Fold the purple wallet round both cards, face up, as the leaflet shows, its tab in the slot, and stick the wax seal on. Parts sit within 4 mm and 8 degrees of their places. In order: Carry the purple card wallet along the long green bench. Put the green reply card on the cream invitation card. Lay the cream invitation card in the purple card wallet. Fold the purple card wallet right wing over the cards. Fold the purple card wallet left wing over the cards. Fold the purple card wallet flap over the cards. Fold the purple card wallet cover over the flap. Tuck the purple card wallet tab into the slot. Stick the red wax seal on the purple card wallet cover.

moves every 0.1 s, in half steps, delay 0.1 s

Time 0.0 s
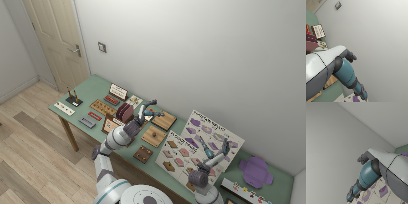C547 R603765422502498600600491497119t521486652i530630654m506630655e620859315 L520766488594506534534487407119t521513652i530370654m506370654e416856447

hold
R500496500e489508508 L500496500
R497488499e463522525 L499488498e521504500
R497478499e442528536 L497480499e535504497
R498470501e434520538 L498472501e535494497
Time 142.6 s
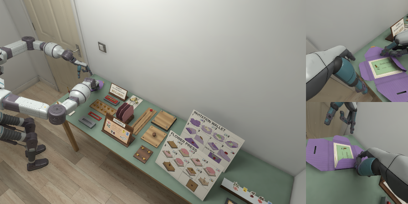C547 R374860623500600501519499598000t544596617i540636650m507550581e342790488 L338851670510593465416489448078t524507654i522370653m509447591e202791715

Ri500500499
R500506500
hold
R500506500i500499500
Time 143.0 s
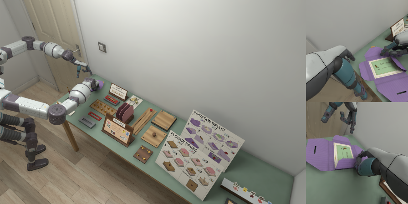C547 R374860623500600501519499598000t544596617i540636649m507550581e342790488 L338851670510593465416489448086t521514652i522371653m509446593e202791715

R500508500i500498501
Ri500497501
hold
Ri500497501
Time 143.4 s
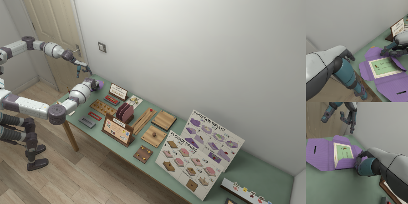C547 R374861623500600501519499598000t544596617i540636649m507550581e342791487 L338851670510593465416489447086t521514652i522371653m509446593e202791715

Ri500498501
hold
Ri500498502
R500508500i500497502
Ri500498502 Lt500498501i500510502
L501502503t500495501i500513502
Ri501499500 L501504503500498500500t500491501i500514501
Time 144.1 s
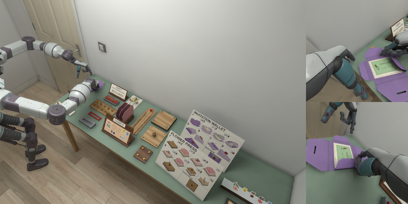C547 R374860623500600502519498598000t544596617i540635650m507550581e342791487 L338851670510593465416489448084t521514652i522373653m509446593e202791715

Ri500497501 L501506503t500489501i500512500
Ri500498500 L500508500t500488501i500511500
Ri500499500 L500508500i500511500
L499508502t500496498i500511500
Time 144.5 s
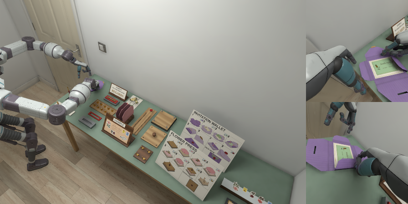C547 R374860623500600502519498598000t544596617i540635650m507550581e342791487 L337852670510593465416489447062t522501655i522391654m509446593e202791715

L501508503t500494499i500511500
L501508503499498502500t500492499i500505500
Ri500499500 L502508501t500490500i500505500
L502508501t500489500
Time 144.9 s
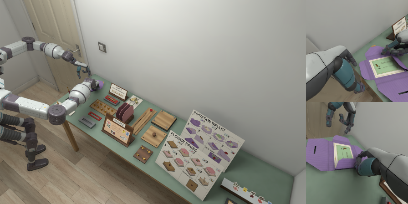C547 R374861623500600502519498598000t544596617i540636650m507550581e342791487 L337854670510593465416488446048t522493653i522403654m509446593e202792715

L501508503t500489500
L499508502t500495500i500505500m500500499
L499508502t500501500i500499500m499500500
L502508501t500499500i500499500m500500501
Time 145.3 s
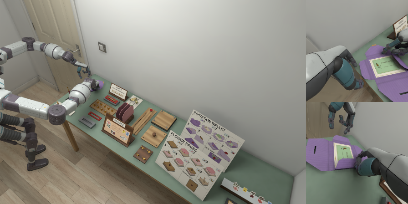C547 R374861623500600502519498598000t544596617i540636649m507550581e342791487 L337855670510593465417488446035t522481653i522407654m509446593e201793715

Ri500499501 L502508501t500497500i500502500m500500501
L500508500t500485498i501514498m500500497
L500508500t500499500i499499500m500500499
L502508501t500500501i499496500
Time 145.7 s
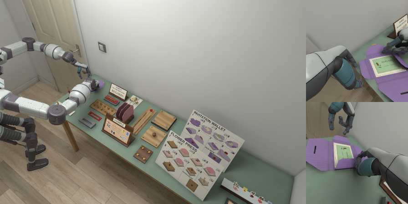C547 R374861623500600502519498598000t544596617i540636650m507550581e342791487 L337857670510593465417488446029t522478653i522411654m508446593e201793714

L502506501t500505501i499492501m500500502
L500504500
L500504500
hold
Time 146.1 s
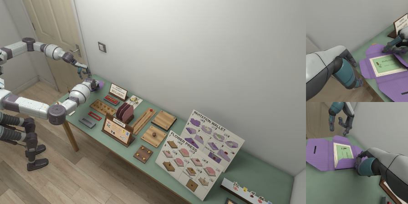C547 R374861623500600502519498598000t544596617i540636650m507550581e342791487 L337858670510593465417488446032t522478653i522406654m508446593e201794714

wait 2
L502502501
L504504500
L504506500502500501500
L502508501
